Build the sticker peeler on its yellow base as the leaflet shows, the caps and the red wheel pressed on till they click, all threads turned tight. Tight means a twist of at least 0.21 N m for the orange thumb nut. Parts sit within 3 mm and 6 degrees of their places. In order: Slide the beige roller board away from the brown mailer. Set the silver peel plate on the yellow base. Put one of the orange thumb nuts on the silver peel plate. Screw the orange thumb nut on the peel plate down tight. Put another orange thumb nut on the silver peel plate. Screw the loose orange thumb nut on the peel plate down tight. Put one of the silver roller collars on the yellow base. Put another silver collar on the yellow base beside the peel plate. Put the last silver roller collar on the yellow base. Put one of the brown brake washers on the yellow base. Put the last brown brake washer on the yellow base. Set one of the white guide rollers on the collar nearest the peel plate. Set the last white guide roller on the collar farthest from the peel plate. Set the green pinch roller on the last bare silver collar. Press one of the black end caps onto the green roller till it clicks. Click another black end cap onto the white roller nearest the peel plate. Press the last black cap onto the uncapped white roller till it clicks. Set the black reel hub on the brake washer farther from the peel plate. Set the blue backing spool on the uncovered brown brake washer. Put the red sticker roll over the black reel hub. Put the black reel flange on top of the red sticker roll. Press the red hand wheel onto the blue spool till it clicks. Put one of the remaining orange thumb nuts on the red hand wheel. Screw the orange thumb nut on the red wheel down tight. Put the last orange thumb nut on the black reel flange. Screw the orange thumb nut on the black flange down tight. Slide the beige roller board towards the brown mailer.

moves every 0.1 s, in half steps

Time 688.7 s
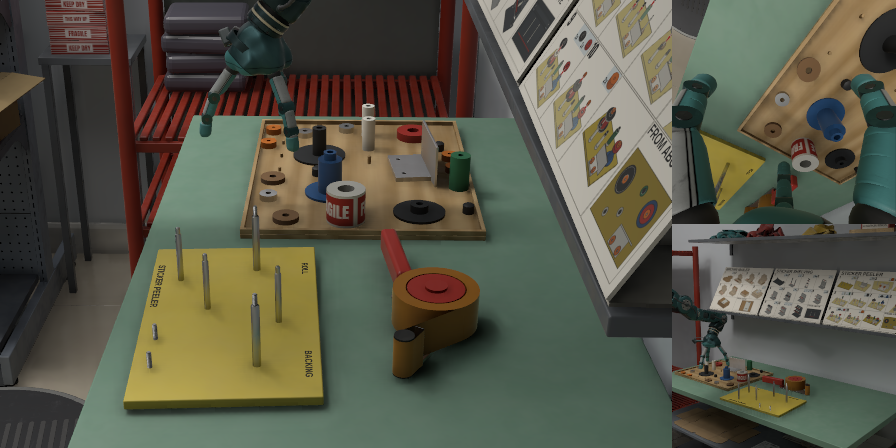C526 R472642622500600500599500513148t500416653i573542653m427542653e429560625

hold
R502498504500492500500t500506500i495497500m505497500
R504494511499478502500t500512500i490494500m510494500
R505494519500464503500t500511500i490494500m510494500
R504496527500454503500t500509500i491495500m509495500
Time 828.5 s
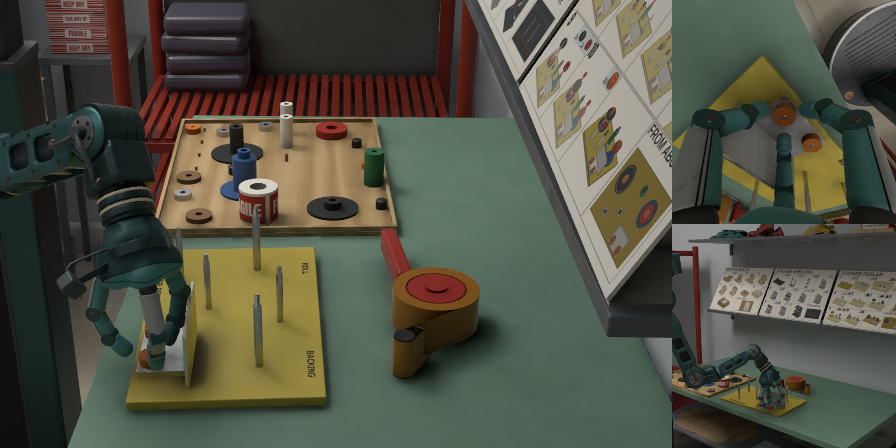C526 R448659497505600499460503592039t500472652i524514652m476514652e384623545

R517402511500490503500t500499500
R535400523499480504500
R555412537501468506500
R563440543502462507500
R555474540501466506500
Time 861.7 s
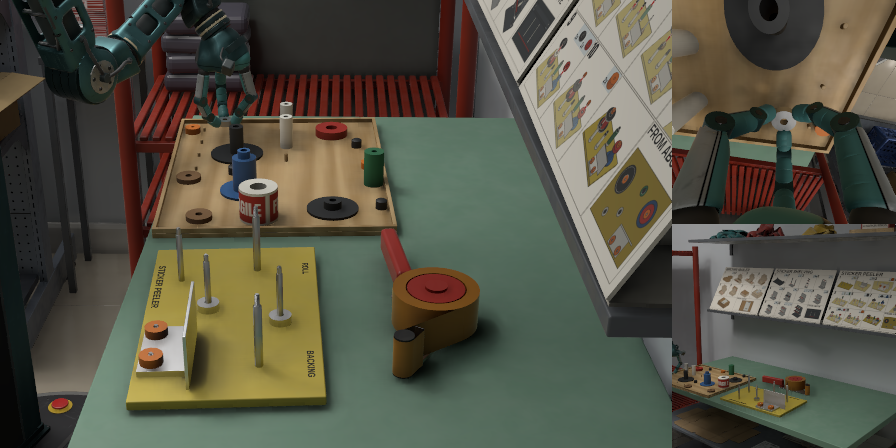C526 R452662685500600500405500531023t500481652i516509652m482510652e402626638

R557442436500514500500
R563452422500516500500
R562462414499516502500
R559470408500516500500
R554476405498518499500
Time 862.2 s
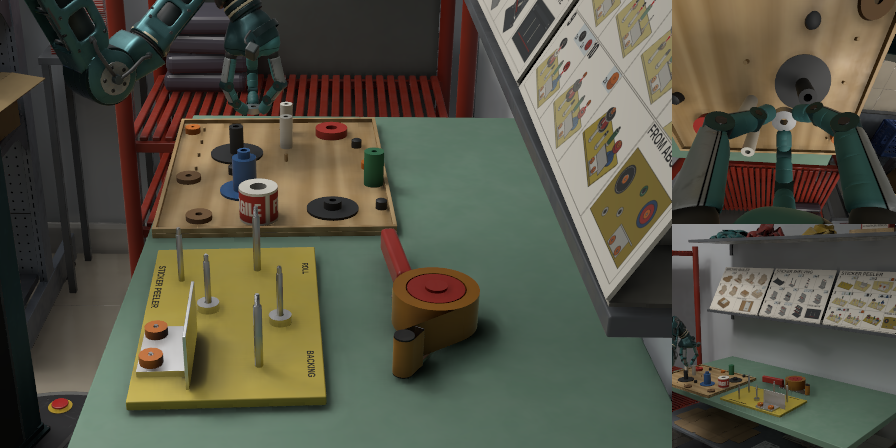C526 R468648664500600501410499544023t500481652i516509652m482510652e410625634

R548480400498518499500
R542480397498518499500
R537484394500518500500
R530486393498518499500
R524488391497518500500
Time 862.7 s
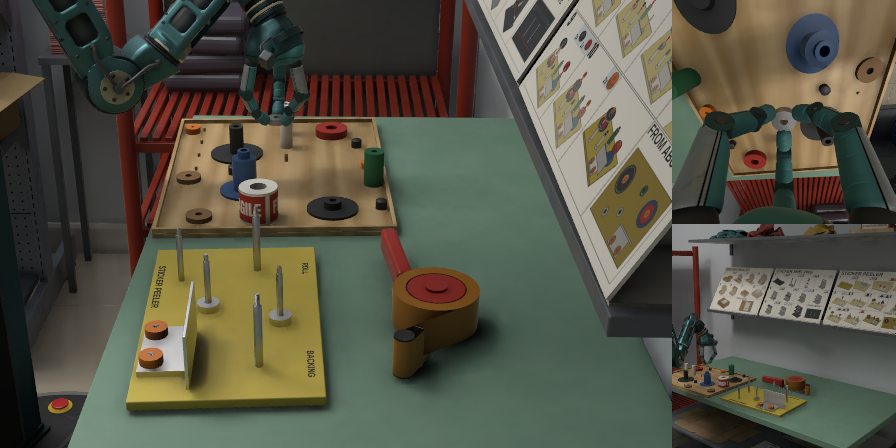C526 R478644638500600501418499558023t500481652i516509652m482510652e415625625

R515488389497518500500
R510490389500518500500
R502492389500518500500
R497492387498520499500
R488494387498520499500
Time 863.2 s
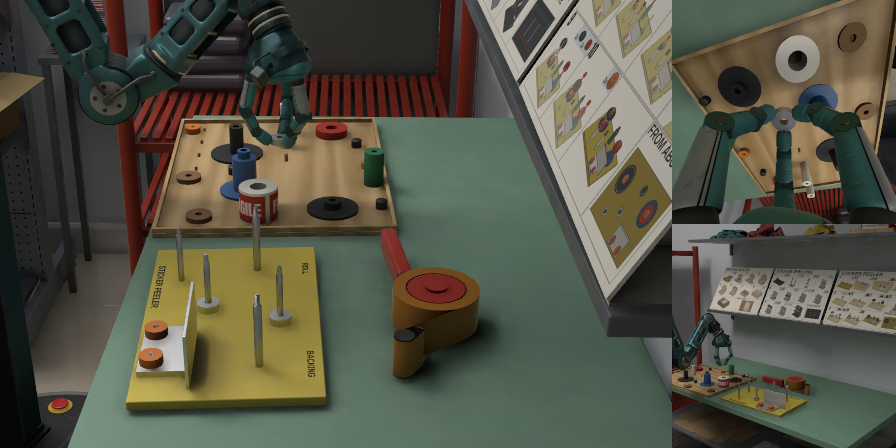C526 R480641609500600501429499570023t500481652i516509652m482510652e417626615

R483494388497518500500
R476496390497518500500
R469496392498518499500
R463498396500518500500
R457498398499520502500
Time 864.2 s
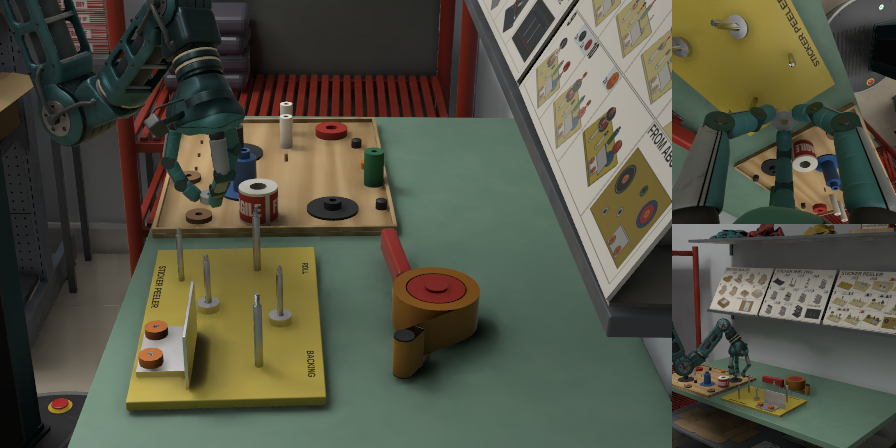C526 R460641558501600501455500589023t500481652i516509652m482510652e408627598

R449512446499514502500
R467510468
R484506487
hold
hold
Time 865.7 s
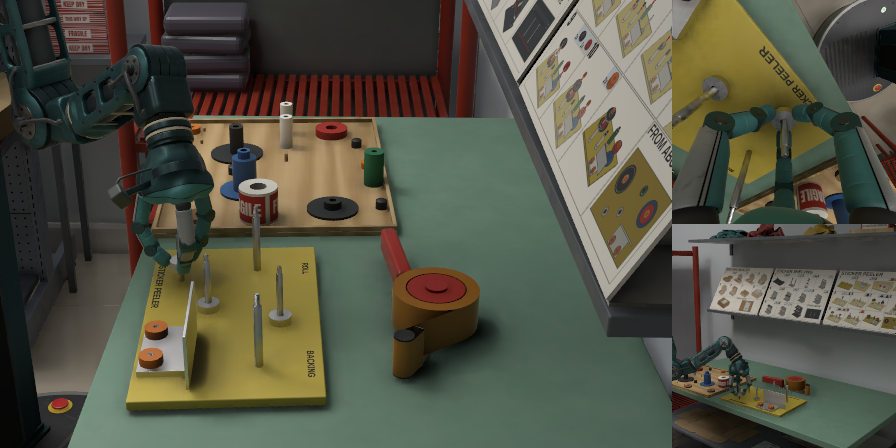C526 R450661548500600501462499593023t500481652i516509652m482510652e397630602

R500530500
R500516500
hold
hold
Rt500505498i494497498m505496498
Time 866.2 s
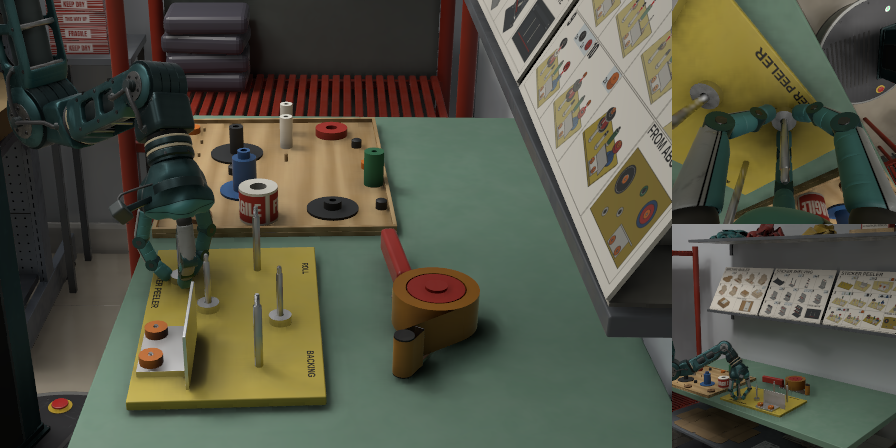C526 R450665548500600500462500593023t500481652i517510652m482510652e396631604

Rt500502499i498499499m502499499
Rt500499500i501500500m499500500
Rt500499500i501501500m499501500
Rt500498500i502501500m499501500
Rt500498500i502501500m498501500
Rt500494500i506503500m495503500
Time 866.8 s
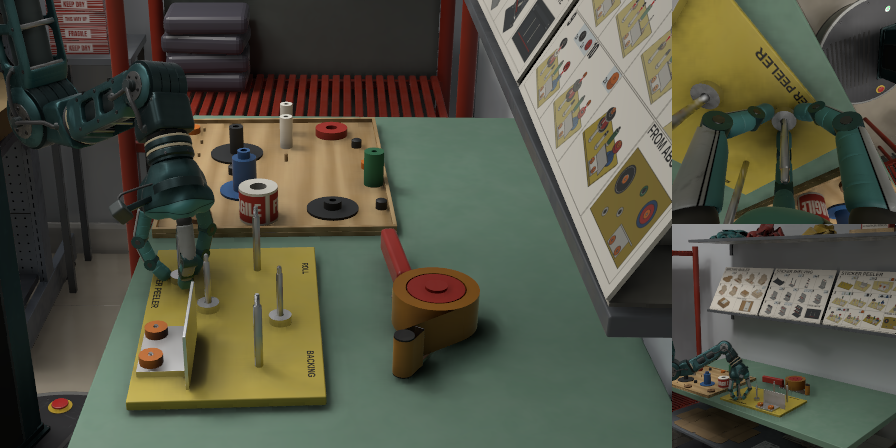C526 R450665548500600500462500593028t500478652i519511653m480512652e396631604

Rt500489500i510506500m490506500
Rt500489500i510506500
Rm495503500
Rm498501500
hold
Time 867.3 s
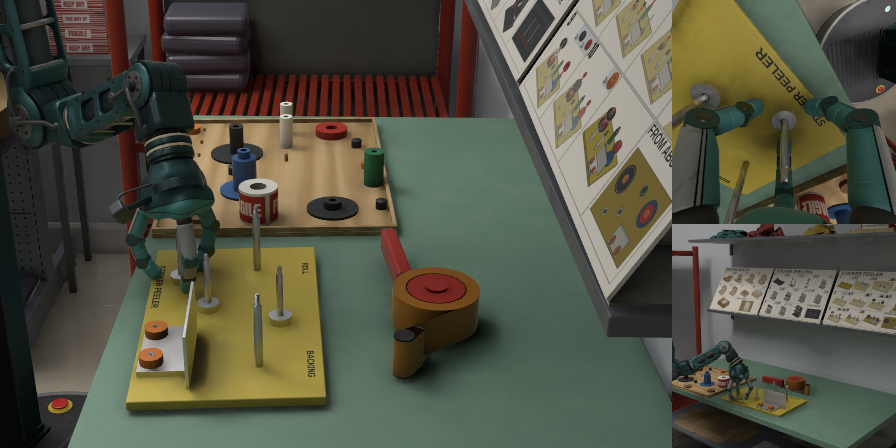C526 R450665548500600500462500593052t500466652i530517653m471517652e396631604

R500496500
R500472500
R500444500
R500416500
R502402504500498500500
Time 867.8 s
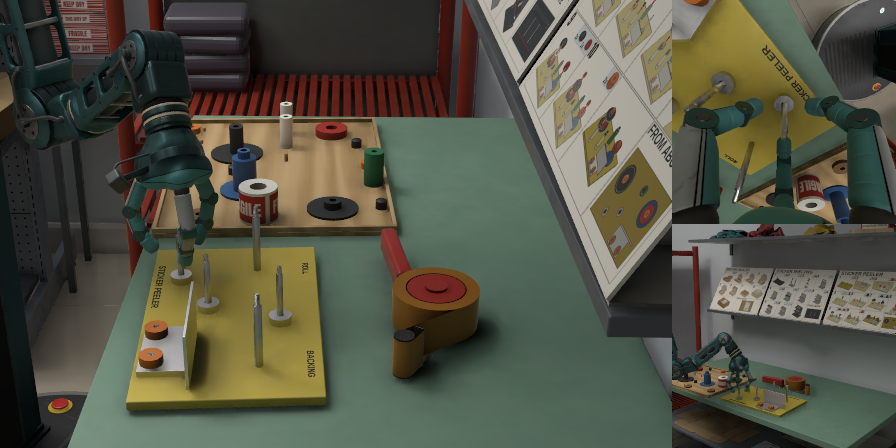C526 R450652548500600500462500593052t500466652i530517653m471517652e399630601

R510412529500494500500
R518438561502488501500
R519468590502484501500
R518488605502482501500
R512504613502480501500
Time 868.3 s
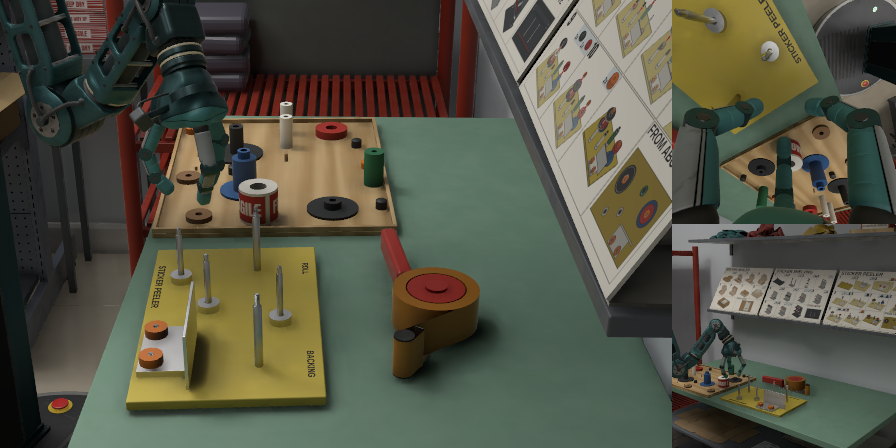C526 R454641564500600500453500588052t500466652i530517653m471517652e403629602

R503514613500478500500
R493524610500478500500
R487534605502478501500
R483550594503480500500
R479562580503482500500
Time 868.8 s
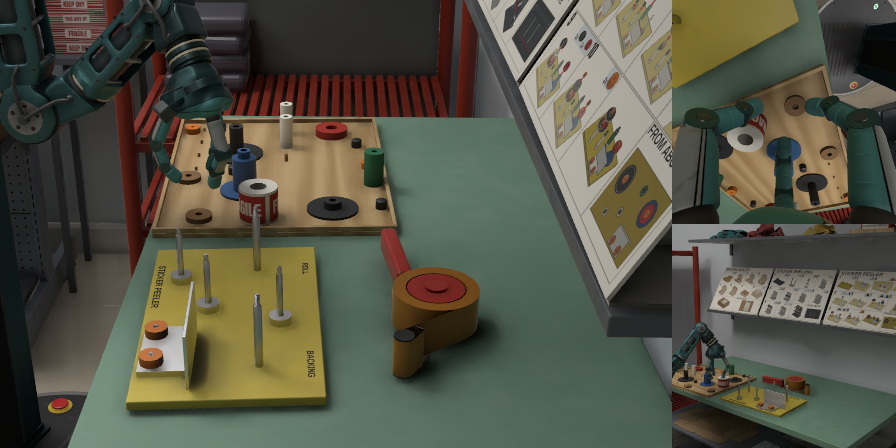C526 R452650594500600499436500577052t500466652i530517653m471517652e390632612

R483566553503488500500
R491556527
R497536507
R499514502
hold
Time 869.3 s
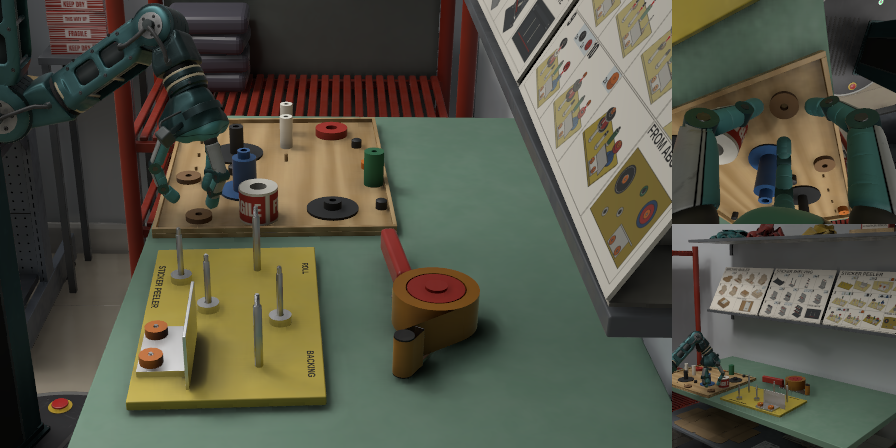C526 R450659599500600500433500574052t500466652i530517653m470517652e379631612

R500498500500498500500
hold
R500500500
R500504500
R500518500
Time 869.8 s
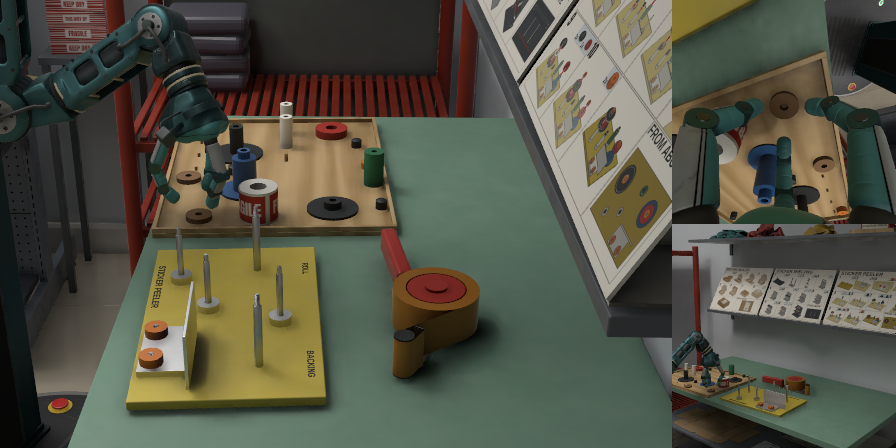C526 R450659599500600500432500574052t500466652i530517653m470517652e379631612

R502534501
R500540500
R500534500
R500520500
hold
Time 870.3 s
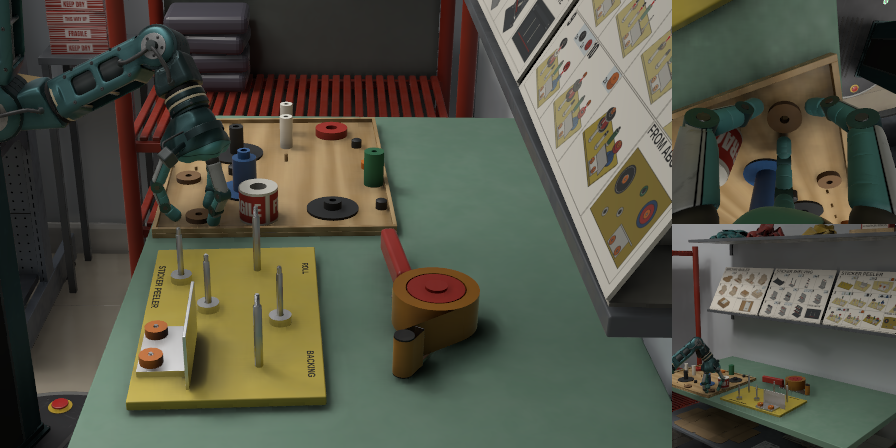C526 R450667599500600500432500574052t500466652i530517652m471517652e376631612

hold
Rt500503500i498499500m502499500
Rt500505500i496498500m504498500
hold
Rt500505500i496498500m504498500
Rt500505500i496498500m504498500
Rt500505500i496498500m504498500
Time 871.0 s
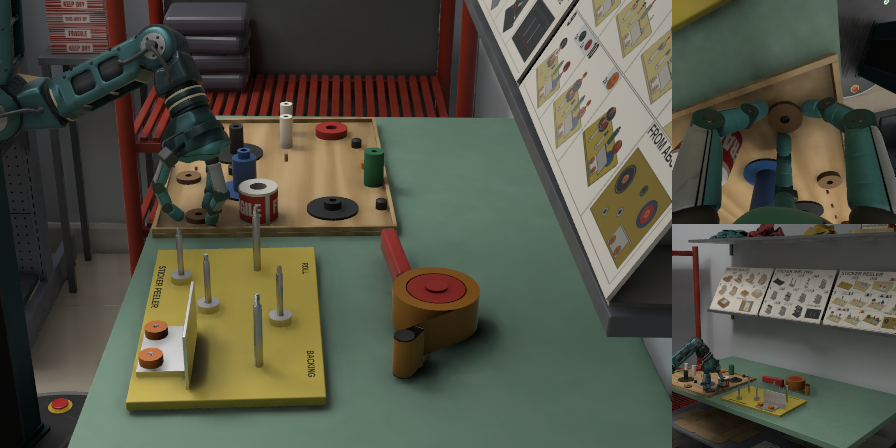C526 R450667599500600500432500574041t500472652i526515652m475514652e376631612

Rt500505500i496498500m504498500
Rt500505500i496498500m504498500
Rt500501499i498499499m501499499
Rt500504498i494497498m505497498
hold
R499496502t500505498
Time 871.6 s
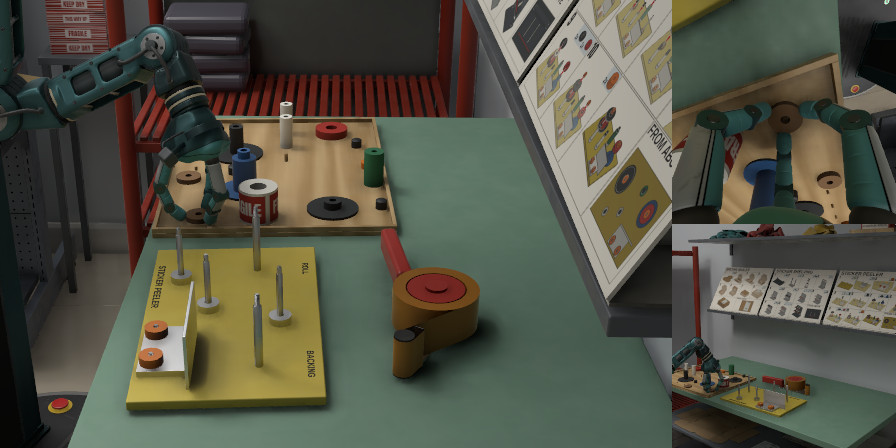C526 R450667599500600500432500574036t500475652i524514652m478513652e376631612

R499488502m505497498
R500480500
R501480498
R500488500
hold
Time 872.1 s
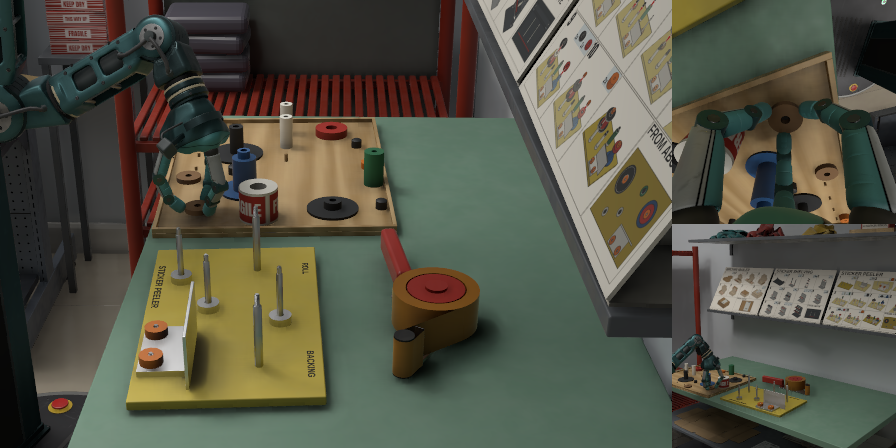C526 R450663599500600500432500574035t500475652i524514652m478513652e377631612

hold
hold
R504474495500502500500
R510446490500504500500
R527426476500508500500
R543422460500512500500
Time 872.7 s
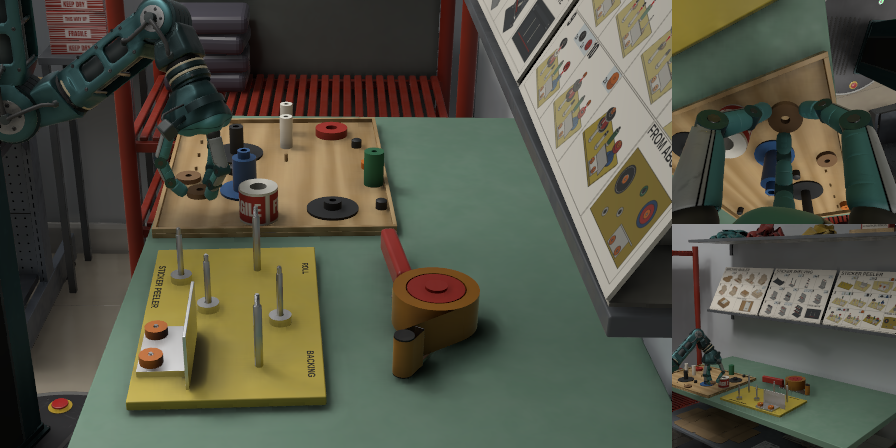C526 R452654597500600500435500576035t500476652i524514652m478513652e385632612

R554430443500516500500
R561442431499518502500
R561452421499520502500
R559460414499522502500
R553468409500522500500
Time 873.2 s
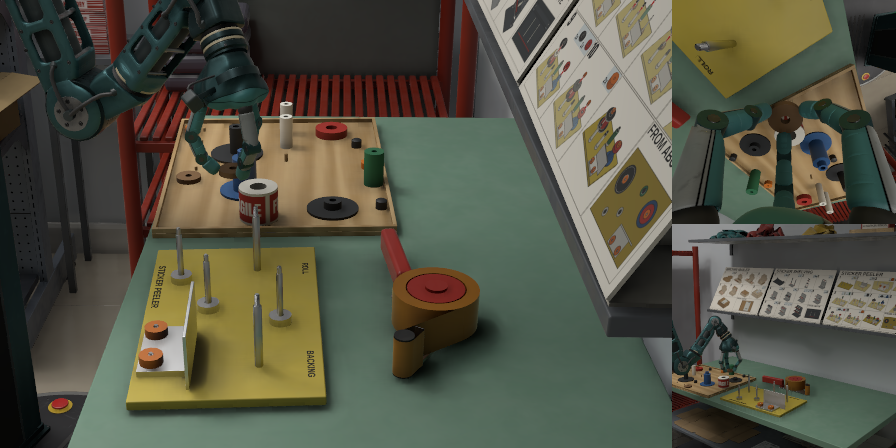C526 R467640579500600501448499585035t500476652i524514652m478513652e412627605

R550474404500520500500
R545478400498520499500
R541482399498520499500
R533486396498520499500
R527490393498520499500
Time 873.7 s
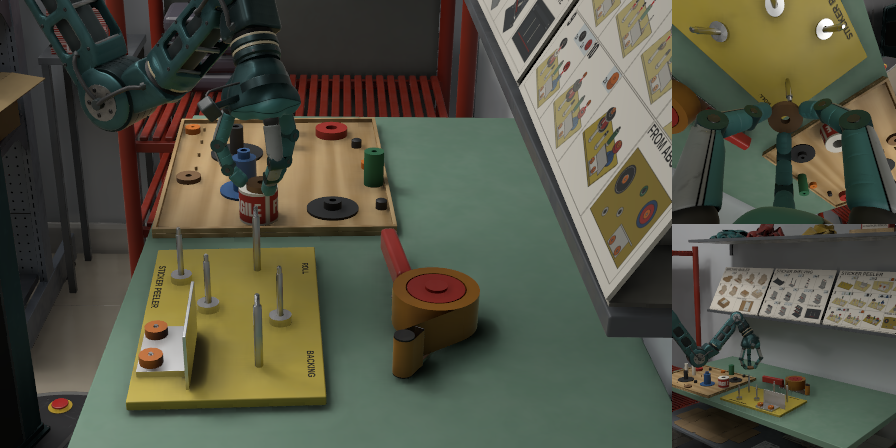C526 R478634553500600501464499593035t500476652i524514652m478513652e426619592

R522492394498520499500
R517492393498520499500
R511494391498520499500
R507498390498518499500
R500502389497518500500
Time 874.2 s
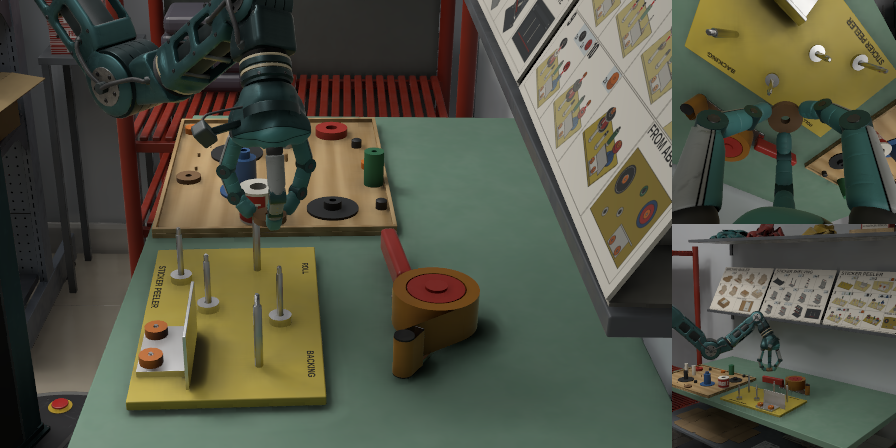C526 R482633525500600501481499598035t500476652i524514652m478513652e433608576

R496504391497518500500
R492506393498518499500
R488512400497516497500
R491526431497510497500
R496536466498506499500
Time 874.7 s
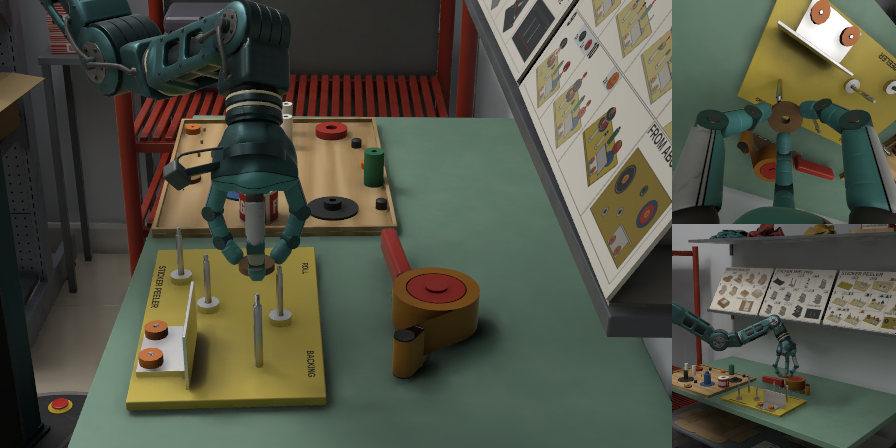C526 R479635499500600501495499600035t500476652i524514652m478513652e434596562

R500528490
hold
Rt500503499i494497498
hold
R499502502
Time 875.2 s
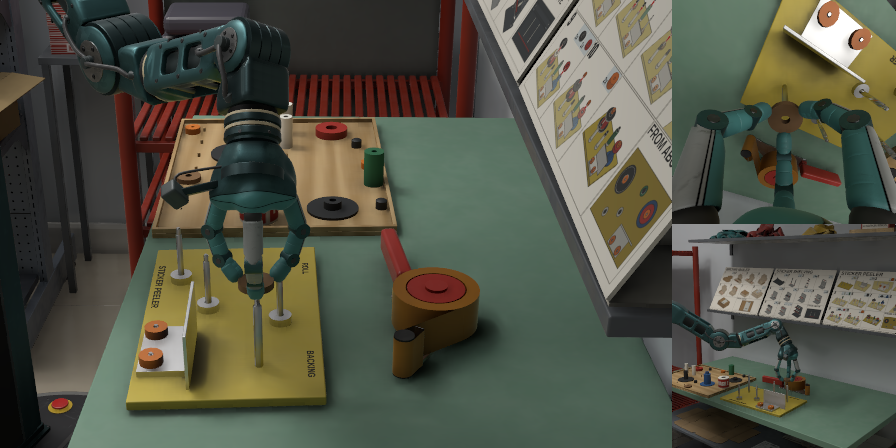C526 R479639498500600501496499600035t500475652i524514652m478513652e434596562

R502512501
R502526501
R502542501
R499554502
R500564500
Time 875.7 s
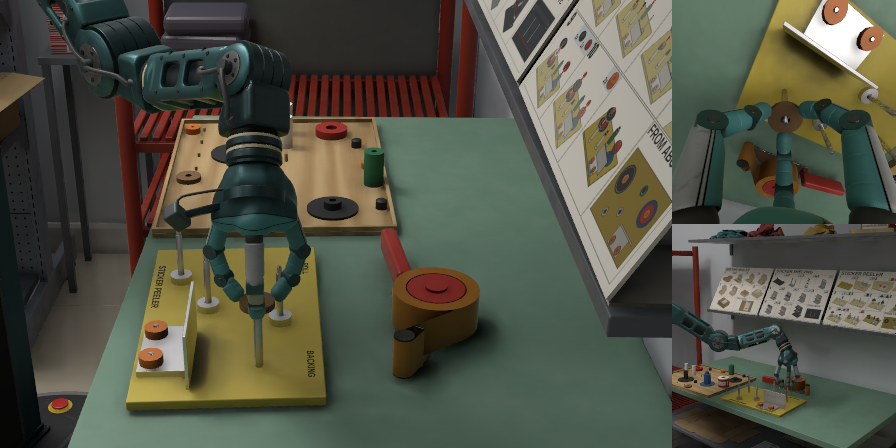C526 R479647498500600501496499600035t500475652i524514652m478513652e433597563

R500568500
R500566500
R500560500
R500548500
R500536500
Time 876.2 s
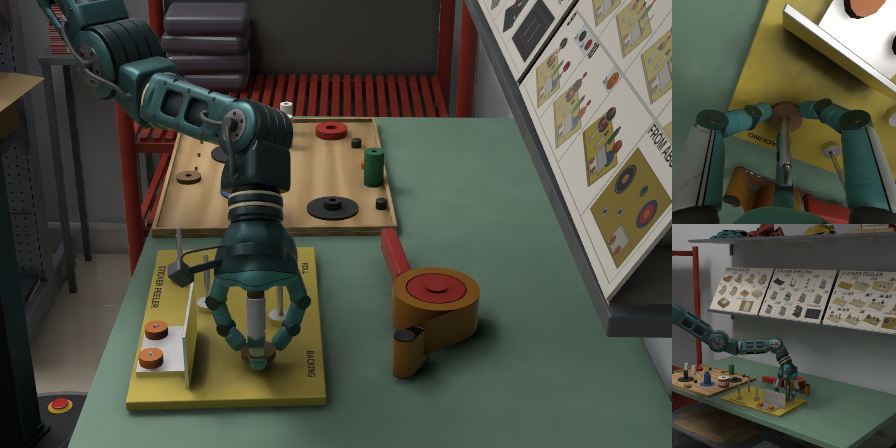C526 R479662498500600501496499600035t500475652i524514652m478513652e433597563

R500518500
R500506500
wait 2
Rt500502500i497499499m503499499
Rt500501500i499500500m501500500
Rt500499500i501501500m499501500
Rt500498500i501501500m498501500
Rt500497500i502501500m498501500
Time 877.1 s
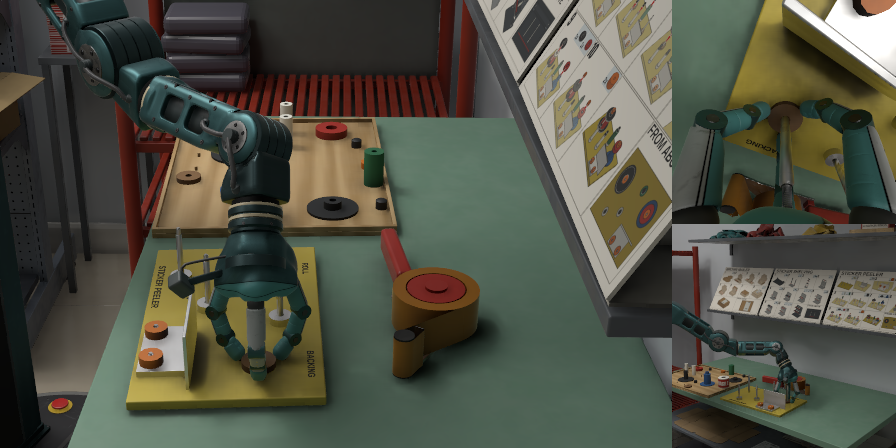C526 R479665498500600500496500600039t500474652i525514652m476514652e433597563

Rt500497500i503501500m498501500
Rt500492500i505503500m495503500
Rt500491500i505503500
Rt500492500m496502500
Rt500498500
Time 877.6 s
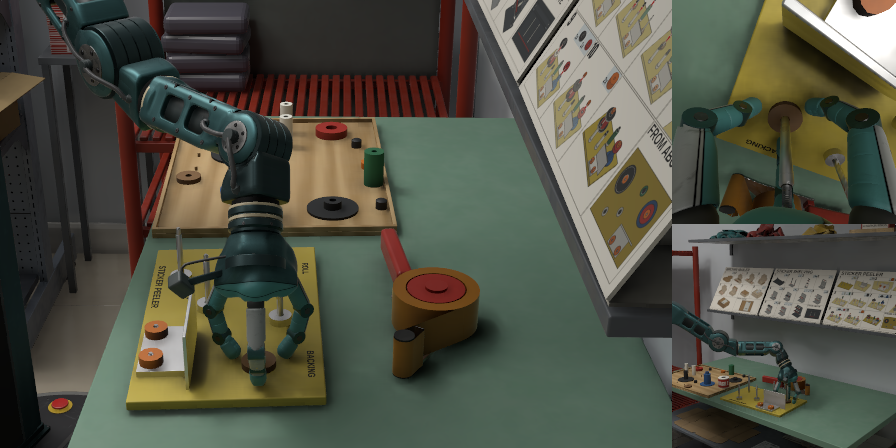C526 R479665498500600500496500600053t500464652i530517652m471517652e433597563

R500484500t500502500
R500458500t500502500i498499500m502499500
R500426500t500506499i491495498m508496498
R500402500t500501500i499500500m499500500
R506396512500496500500t500499500
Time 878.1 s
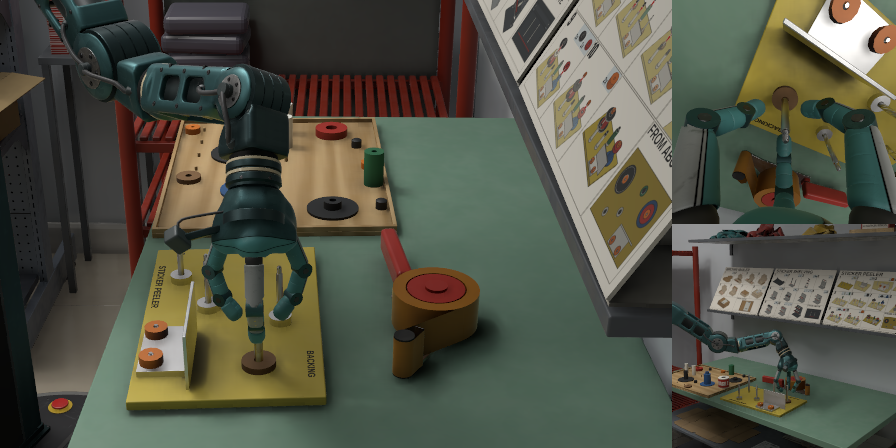C526 R479652498500600500496500600044t500468652i526515651m475515651e433598563

R515410533500492500500
R523440560502486501500
R533468586502480501500
R539488604502474501500
R536496611502472501500
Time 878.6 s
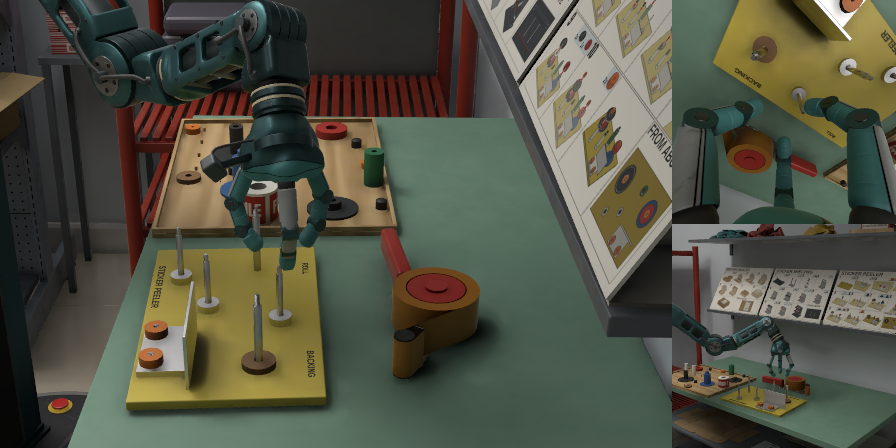C526 R486638515500600500482500598052t500465652i529517652m471517652e435603572

R529496614500472500500
R523498614500474500500
R517498616502472501500
R512500615502472501500
R507502616502472501500
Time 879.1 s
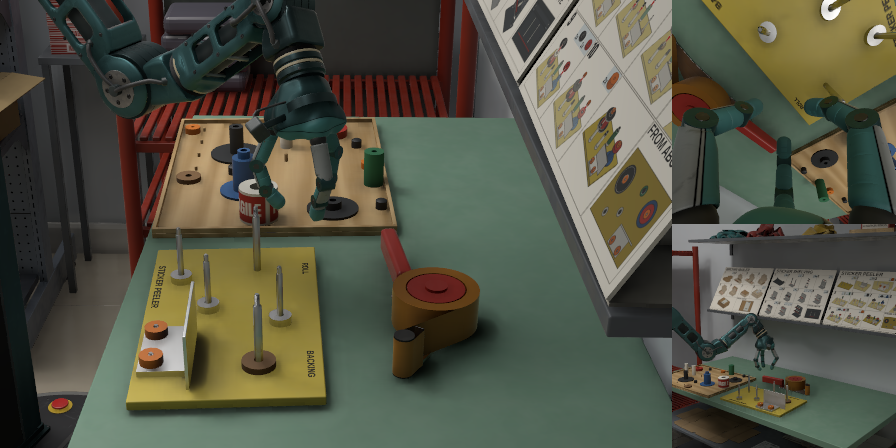C526 R492637547500600499456501590052t500465652i529517652m470517652e433613587

R501502617502470501500
R494500616503470500500
R489502615503470500500
R482504614502470501500
R475504614502468501500
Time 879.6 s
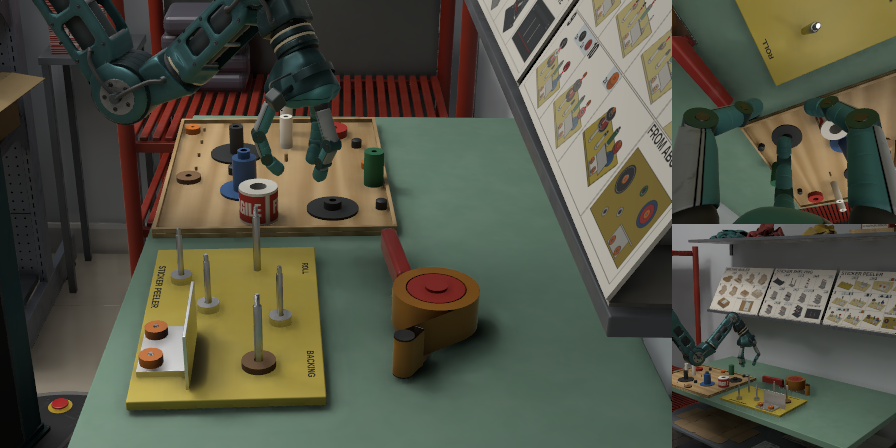C526 R489638577500600499434500575052t500465652i529517652m470517652e428620601

R468506610502466501500
R460506607502466501500
R453508606502466501500
R447508604502466501500
R439510600502464501500
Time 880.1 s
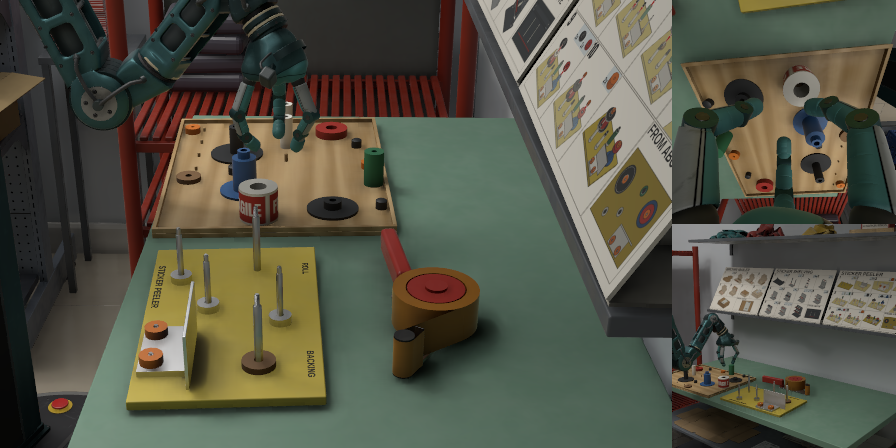C526 R478639605500600499414500551052t500465652i529517652m470517652e416626612

R435512594503464500500
R427516587503462500500
R421518582502462501500
R416522576502462501500
R411528569502460501500
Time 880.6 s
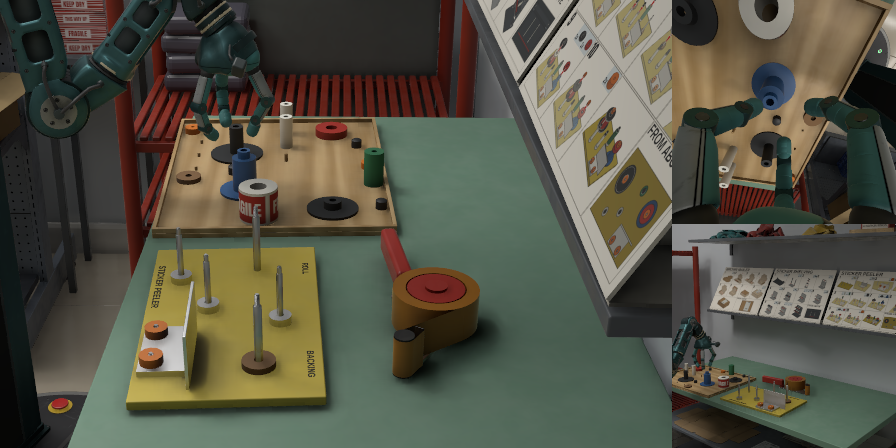C526 R458644626501600500402501520052t500465652i529517652m470517652e397631615

R409538558502462501500
R412552545502464501500
R432562530502472501500
R463564517502484501500
R488550506
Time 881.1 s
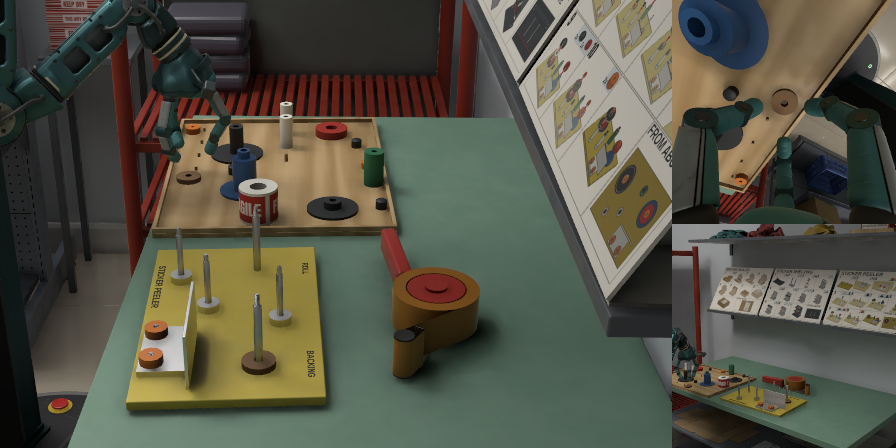C526 R442656635500600499400500496052t500465652i529517652m470517652e375631606

R499526502
hold
hold
hold
R500516500
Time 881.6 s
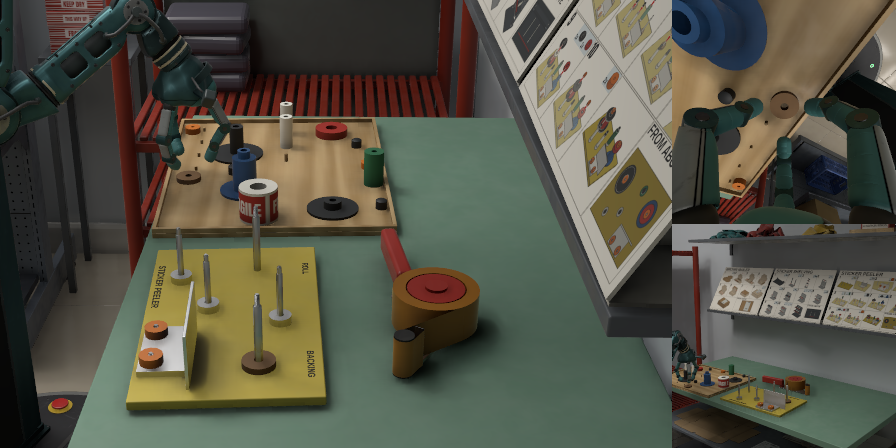C526 R442659635500600500400500496052t500465652i529517652m470517652e373630605

R500534500
R500540500
R500534500
R500520500
hold
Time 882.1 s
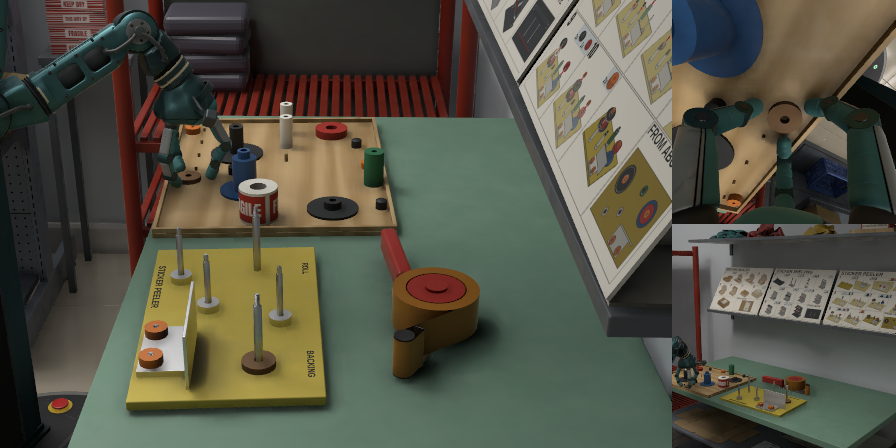C526 R442667635500600500400500496052t500465652i529517652m470517652e370630603

hold
Rt500502500i498499500m502499500
Rt500504500i496498500m504498500
Rt500504500
Rt500504500i496498500m504498500
Rt500504500i496498500m504498500
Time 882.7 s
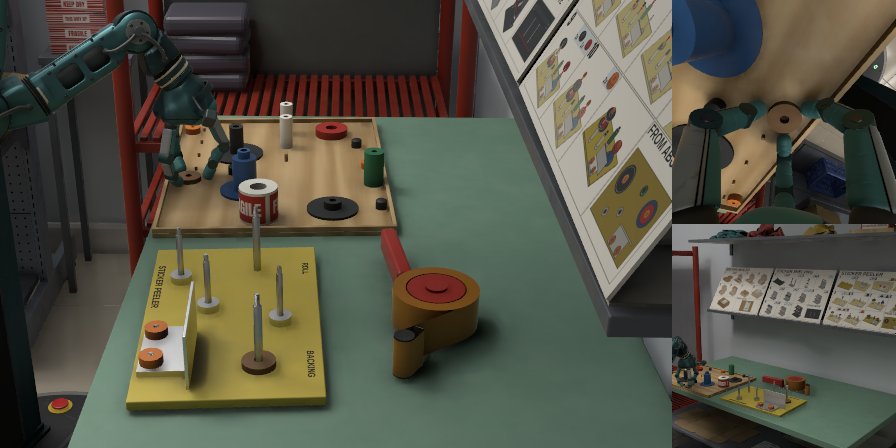C526 R441667635500600500400500496043t500470652i526515652m474515652e370630603

Rt500504500i496498500m504498500
Rt500504500i496498500m504498500
Rt500504500i496498500m504498500
R500502500t500501500i499499500m501499500
Rt500504499i495497498m505497498
R500502500
R500494500t500505499i494496498m506496498
R500486500t500505498
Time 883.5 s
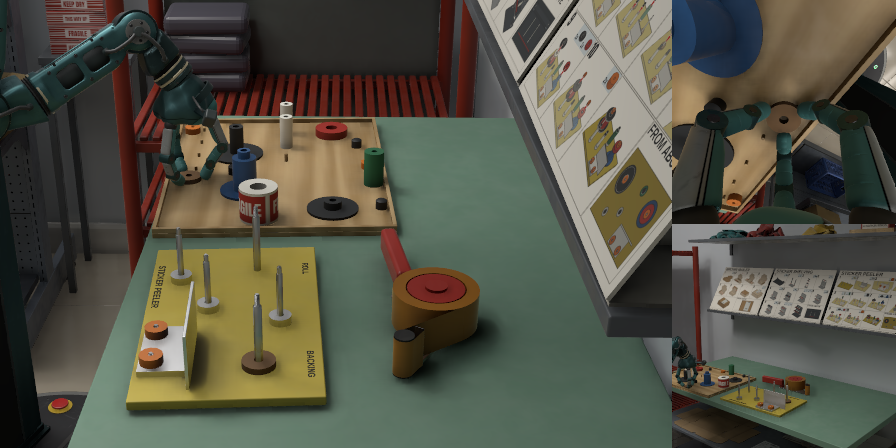C526 R442667635500600500400500496035t500474653i522513652m478513652e370630603

R500480500
R500482500
R500488500
hold
hold
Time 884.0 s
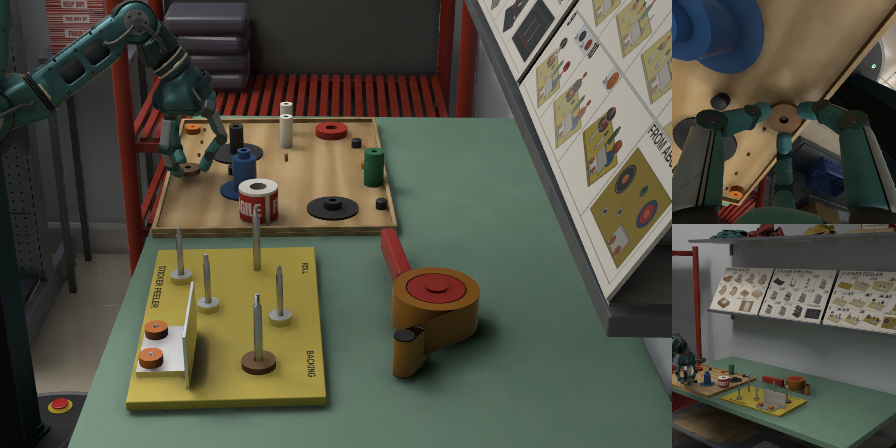C526 R441663635500600500400500496035t500475652i522513652m478513652e371630604

hold
R505474497500502500500
R513448493500504500500
R531428481500512500500
R548424467500522500500
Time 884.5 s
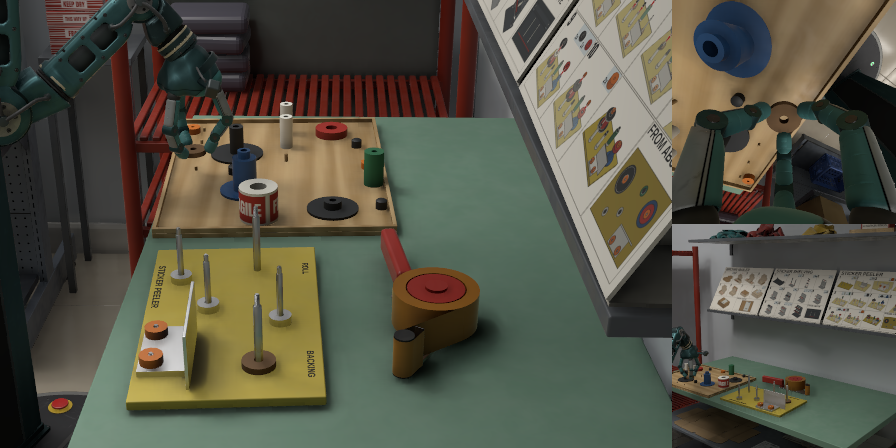C526 R445652632500600500400500502035t500475652i522513652m478513652e376631607

R563430451500530500500
R570444439499534502500
R570458426499534502500
R568466419499534502500
R562474411498534499500
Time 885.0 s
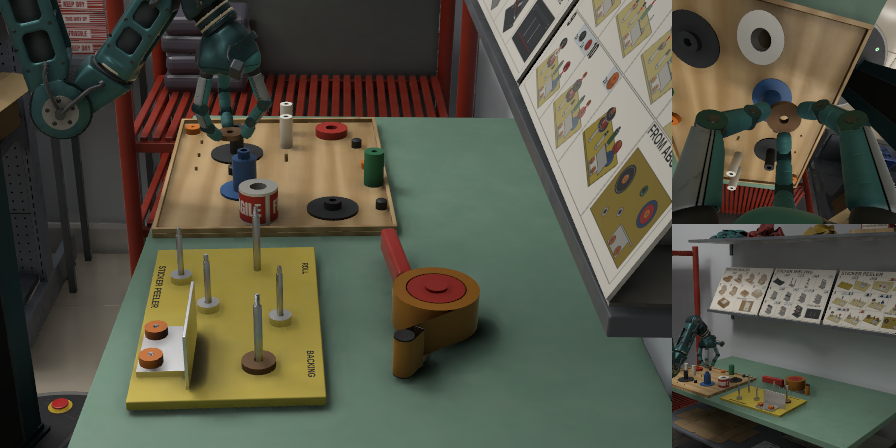C526 R463640615499600501405499531035t500475652i522513653m478513652e399631614

R555480406498534499500
R546486401498534499500
R541488399497534500500
R533492396497532500500
R527494393498532499500
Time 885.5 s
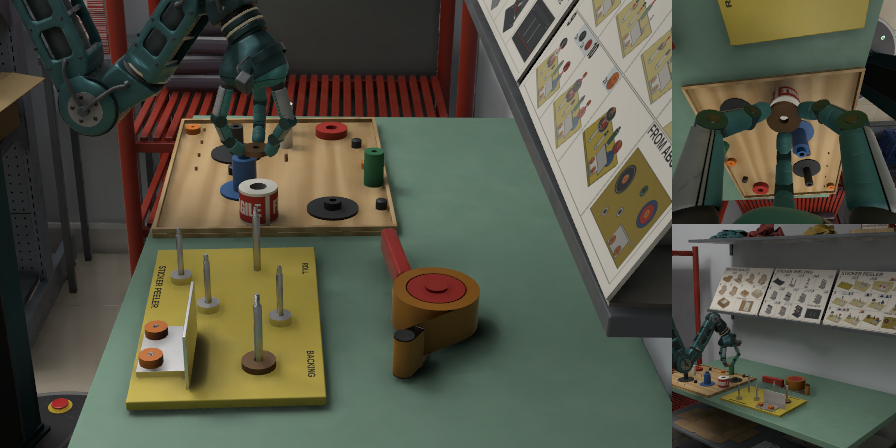C526 R473637589499600501418499557035t500475652i522513653m478513652e413627608

R518498391498530499500
R514500390498530499500
R506502391497530500500
R499506396498528499500
R495512417498522499500
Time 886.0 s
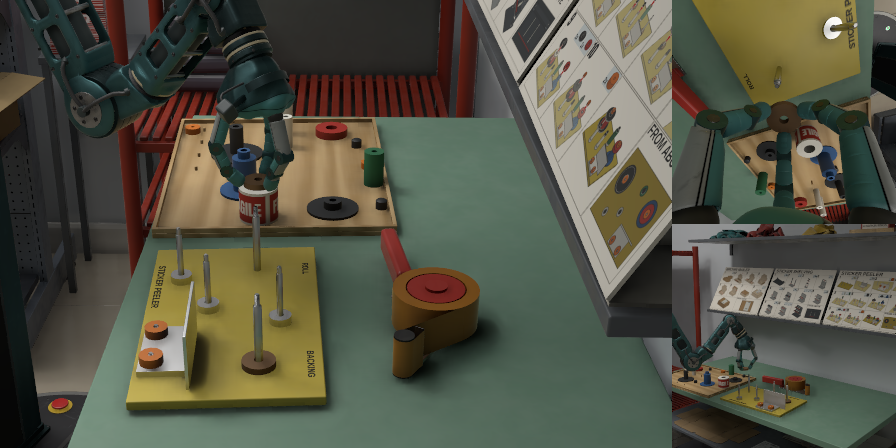C526 R475637561500600501436499577035t500475652i522513653m478513652e419623597

R495514439498514499500
R497508469497508500500
hold
hold
hold
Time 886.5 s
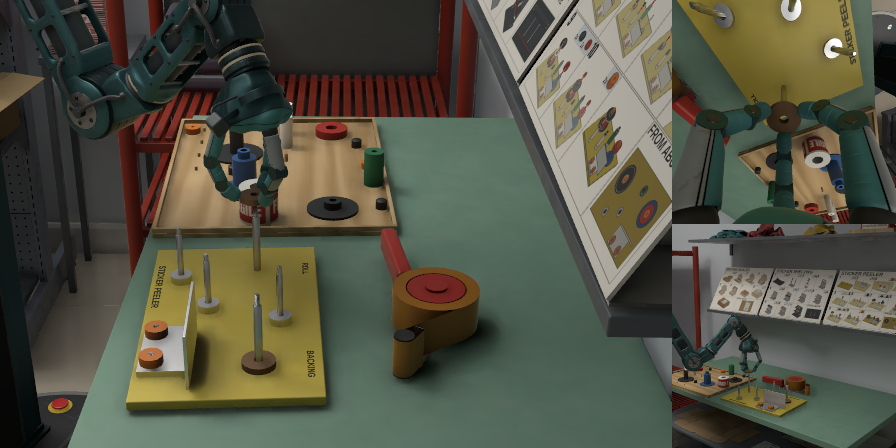C526 R475639556500600500440500580035t500475652i522513653m478513652e419623594

hold
hold
R502512501
R500526503
R500544503
R500554500
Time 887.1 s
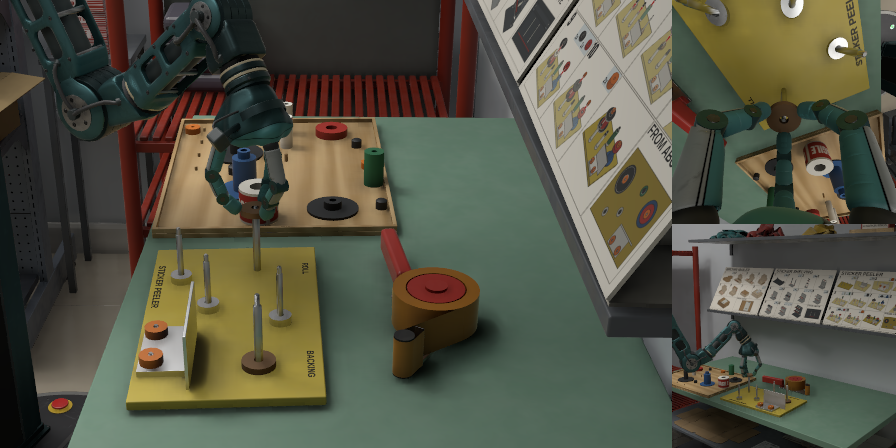C526 R475645556500600500440500580035t500475652i522513653m478513652e417624595

R500564500
R500568500
R499568502
R500562500
R500550500
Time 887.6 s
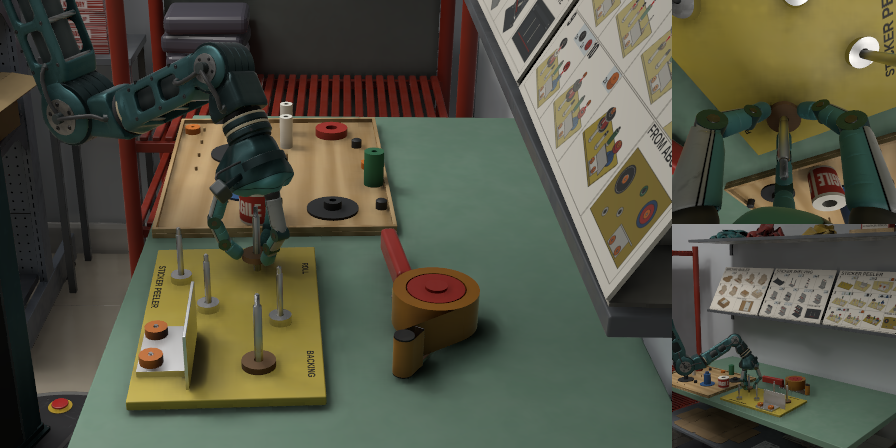C526 R475662556500600500440500580035t500475652i522513653m478513652e410627599

R500534500
R500518500
R500506500
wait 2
Rt500503499i495498498m505498498
Rt500501500i498499500m502499500
